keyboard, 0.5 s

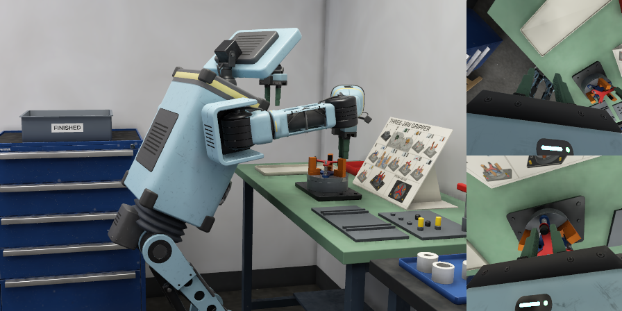R 409 346 2092, 0 100 0, 22 0 -98, 24. L 166 180 2410, 0 100 0, 77 0 -63, 38. Base. Camera 487, 0 17 99, 100 -1 0

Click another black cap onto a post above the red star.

R> d27 r30 s70 e8 z3
